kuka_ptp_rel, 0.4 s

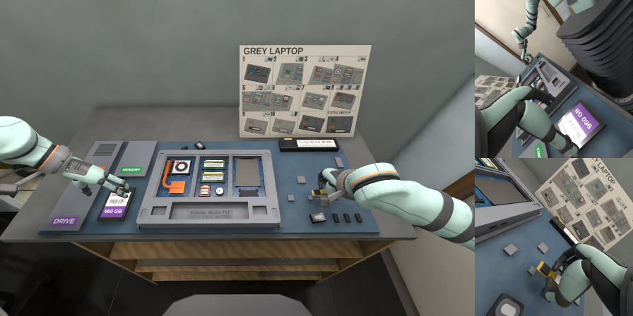R joints 31 64 -37 134 63 -97 94, 418 -234 41, -3 0 -100, 100 0 -3, 6, tips 15 25 91, 15 51 91, 5 37 56. L joints 83 95 -99 107 156 -59 -73, 396 331 79, 1 0 -100, -1 100 0, 81, tips 13 8 104, 20 -86 105, 5 -87 105. Torso joints 245. Base. Head 0 43. Camera 138 0 526, 64 0 -77, 0 -100 0

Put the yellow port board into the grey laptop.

R: PTP_REL {A1 15.38, A2 -16.28, A3 -9.98, A4 -3.59, A5 11.82, A6 -22.71, A7 18.46}
R: GRIP(0.0)
R: SET_middle({middle_x 0.0, middle_y 0.1, middle_z -1.5})
L: PTP_REL {A1 0.03, A2 0.15, A3 0.00, A4 0.22, A5 -0.11, A6 0.08, A7 0.05}
